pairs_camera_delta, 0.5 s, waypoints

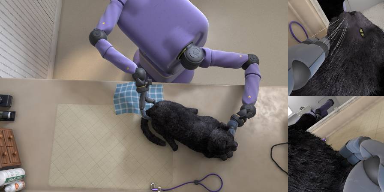R 54 81 1146, 77 61 19, -61 79 -10, 55, tips -1 7 103, 26 78 106, 7 78 106. L 327 176 1048, -98 4 -21, -3 -100 -8, 25, tips 49 -89 63, 26 -130 85, 7 -130 85. Camera 1199, 0 -23 -97

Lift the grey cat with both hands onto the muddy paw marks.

R: position x=+16 y=+1 z=-1 rotation rx=-0.4 ry=+0.5 rz=-0.4 grip=-15 thumb thumb_x=+17 thumb_y=+9 thumb_z=+3 index index_x=+0 index_y=-12 index_z=-1 middle middle_x=+0 middle_y=-8 middle_z=+0 | L: position x=-13 y=-5 z=+6 rotation rx=+2.9 ry=+0.1 rz=+2.5 grip=-1 thumb thumb_x=+7 thumb_y=+3 thumb_z=+0 index index_x=+0 index_y=-2 index_z=-2 middle middle_x=+0 middle_y=+8 middle_z=+9
